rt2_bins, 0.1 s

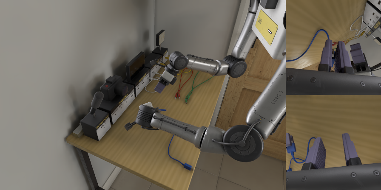R 487 7 884, 49 31 -82, -3 -93 -37, 35. L 509 172 861, 4 -76 -64, 43 -57 70, 9. Base. Camera 413 824 1493, 15 -77 -62, -98 -17 -2

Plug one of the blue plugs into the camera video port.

0 128 135 129 131 128 132 160 131 120 128 124 116 120 254 128 128 128
